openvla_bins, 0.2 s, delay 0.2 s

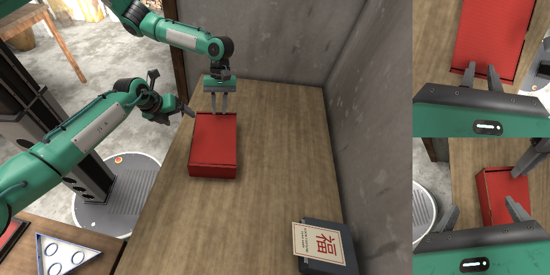R -93 -66 709, 48 25 84, 87 -23 -43, 94. L 47 -100 754, 1 88 47, -100 0 3, 25. Base. Camera 633, -3 -63 -78

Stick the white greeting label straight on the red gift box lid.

148 155 100 126 125 136 126 128 128 120 132 89 95 58 128 128 128
